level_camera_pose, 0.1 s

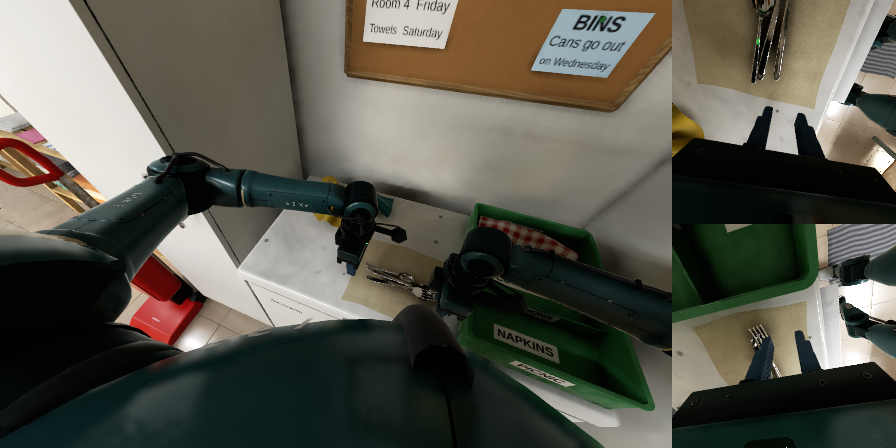R 229 504 203, 1 100 1, -41 2 -91, 31. L 46 500 303, 1 100 -1, -40 0 -92, 32. Base. Camera 581, 0 75 66, 100 0 0
R557626301501600501459502409031 L511625326501600499460500408032 B500500500

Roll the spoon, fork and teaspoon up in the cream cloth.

R559627298501600501459501409031 L511627321501600499460499408029
